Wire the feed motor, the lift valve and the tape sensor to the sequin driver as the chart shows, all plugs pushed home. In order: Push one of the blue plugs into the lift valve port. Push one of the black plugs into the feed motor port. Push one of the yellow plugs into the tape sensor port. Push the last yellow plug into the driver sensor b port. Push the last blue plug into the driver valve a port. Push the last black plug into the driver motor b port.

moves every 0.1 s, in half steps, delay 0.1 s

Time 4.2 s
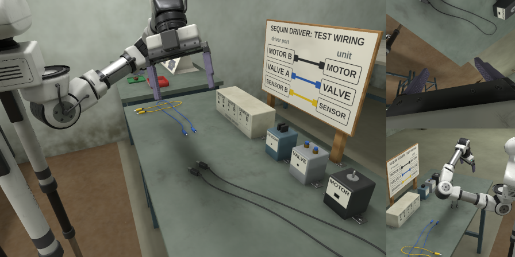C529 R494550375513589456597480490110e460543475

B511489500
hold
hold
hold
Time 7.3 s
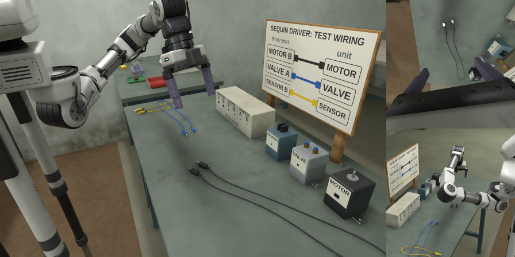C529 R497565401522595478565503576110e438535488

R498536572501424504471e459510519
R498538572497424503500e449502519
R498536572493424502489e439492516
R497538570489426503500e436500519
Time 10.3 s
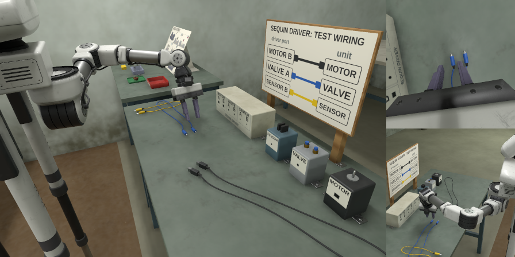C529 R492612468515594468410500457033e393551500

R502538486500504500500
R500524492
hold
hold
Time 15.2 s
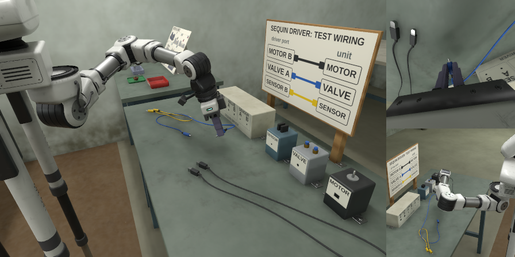C529 R516605425529596498514498599011e435546493

R536498431537588496500
R538498432536588498500
R538500432534588499500
R537498429533588501500
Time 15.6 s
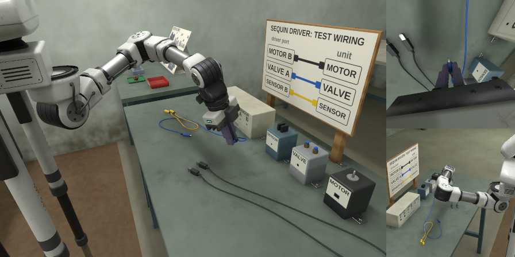C529 R523605411532595503568475569011e450542484

R537498429534588504500
R537498429534588504500
R537500429534588506500
R537498429534588506500
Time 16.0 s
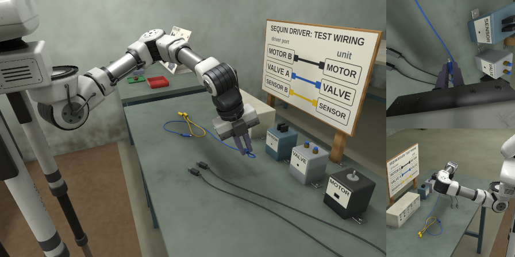C529 R531605397532594506594467509011e464539472

R537498429534588506500
R536498431534588506500
R538500432534588506500
R545502438536586506500
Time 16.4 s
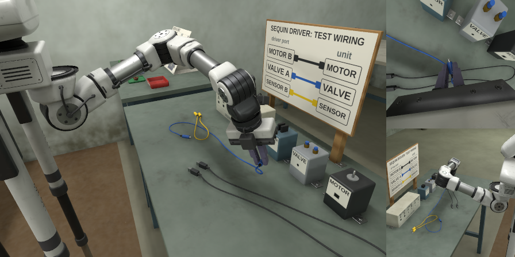C529 R539604383532594508581477446011e475539458

R551502444536584506500
R560506463529568506500
R565508483522550504500
R552508500512526501500
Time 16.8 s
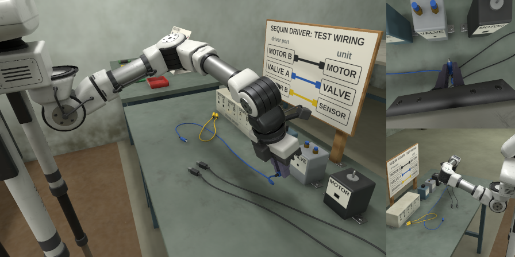C529 R550605373533594512543497410011e483540444

R531504507
R513502506
R505500504500500500500
hold
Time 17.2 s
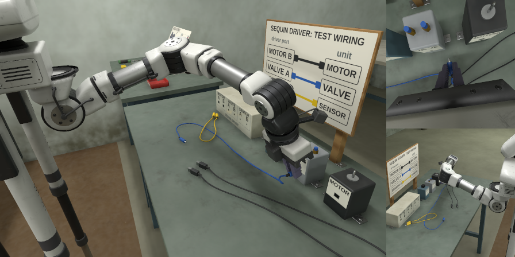C529 R556606374534593513535500406011e484542441

hold
hold
R499502510
R500506521
R501510534
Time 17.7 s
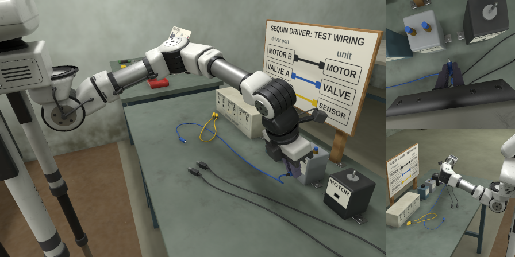C529 R556607376534593513536500407011e484542442

R501514540499502502500
R502516542
R504516538
R509514527
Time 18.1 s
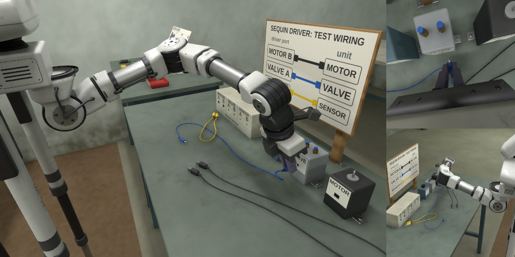C529 R556609383533594512535500406011e482543447

R510512517
R508508509
R505506504
R504502501
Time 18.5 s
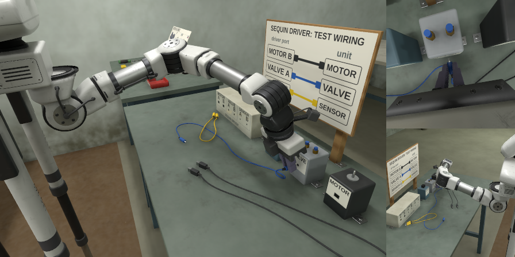C529 R558611386533593512535500406011e482544449

hold
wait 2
R502500501
R506500502
R509500505
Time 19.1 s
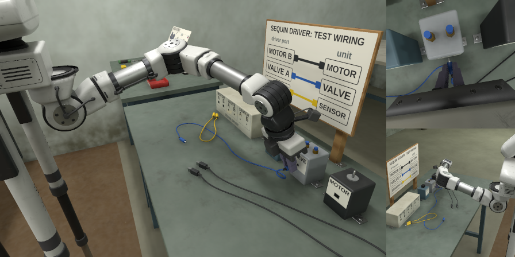C529 R558612386533593512535500406011e482545449

R511500505
R513502506
R515502506
R519502507
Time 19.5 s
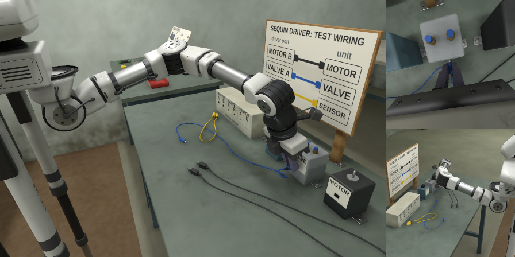C529 R560612387533594512535500406011e482545448

R521502508
R523502509
R521502508
R502502501500500500500
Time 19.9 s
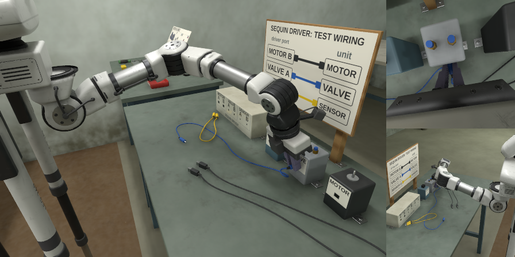C529 R561612387532594512535500406011e483546447

R502502501501500498500
hold
hold
hold
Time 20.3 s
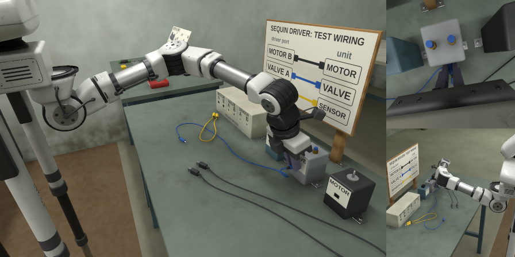C529 R561612387532594512534500406011e483546448

hold
R500500500
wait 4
R500500500500500500514
hold
hold
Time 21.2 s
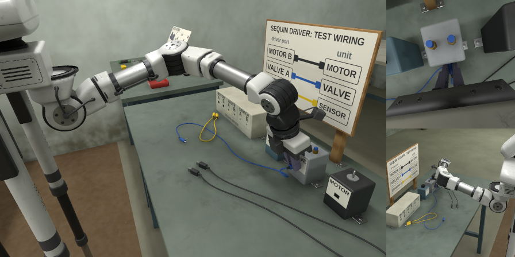C529 R561612387532594512535500406012e483546448

hold
hold
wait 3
R490476497499498498500
R478454498497492497500
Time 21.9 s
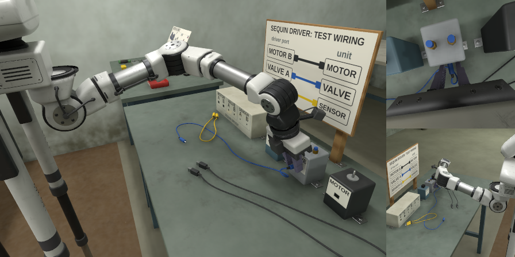C529 R561611387532594512535500406025e483546448

R458446502490470497500
R441458508482444497500
R430476513476430497500
R425488516472428496497e474512555
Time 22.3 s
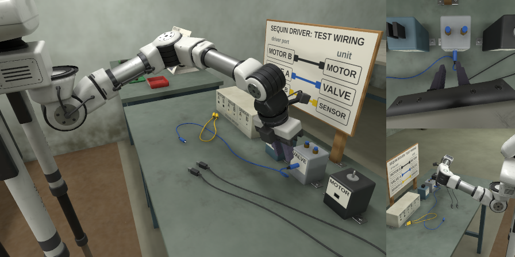C529 R552602388532594513558491419025e479539451

R424498520470428496497e472524563
R425504522470428496500e466516559
R424506524476428497500e466498546
R421506523483426501500
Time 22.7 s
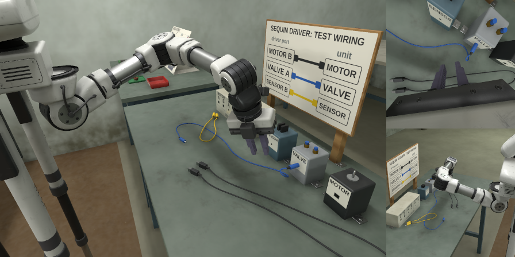C529 R536601392530595509589476460022e472541463

R420508525491424504500
R421508527499422504497
R423510528509424505500e502502499
R423512528515424504500e511508491
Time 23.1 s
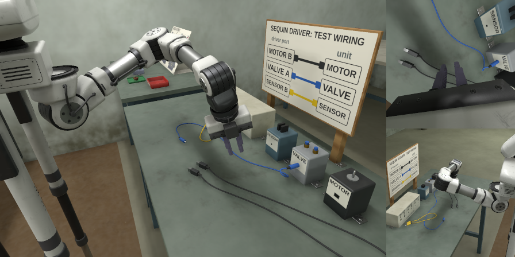C529 R520603397522596518596476512019e467538467

R426522527518424501500e513500483
R428526525520426497500
R436538521519430493500
R447546518515436490500
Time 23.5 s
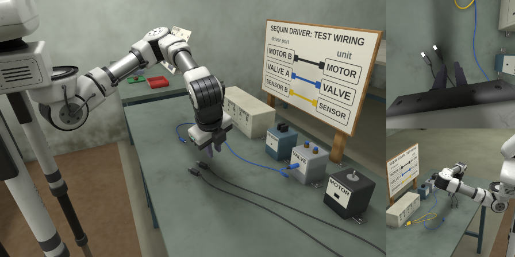C529 R505607403507593537578472555019e469537465

R466540511509460492500
R482526505503484497500
R493512502
hold
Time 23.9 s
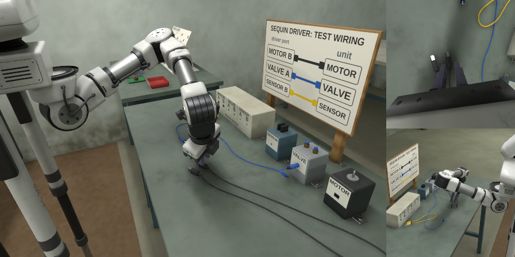C529 R499614405502590543562465571019e471538463

hold
R500500500
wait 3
R498502501
R495504503500502500500
R493508504
R495510505498502499500
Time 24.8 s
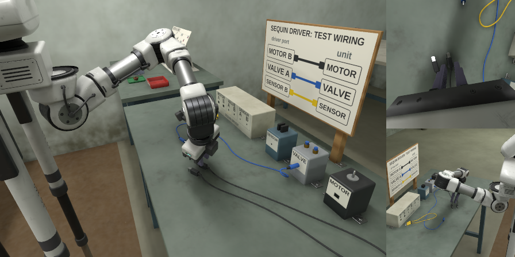C529 R498615405502590543562465570019e471538463

R497510503498502499500
R498510501
R498512499
R498512499
